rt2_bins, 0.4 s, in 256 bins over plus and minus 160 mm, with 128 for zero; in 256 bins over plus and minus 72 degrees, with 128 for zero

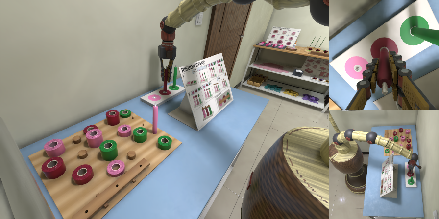R 764 -327 903, 0 0 -100, -61 -79 0, 19. Base. Camera 288 416 1262, 44 -70 -55, -83 -56 5

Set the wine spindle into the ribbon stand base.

0 128 128 123 128 128 128 234 128 128 128
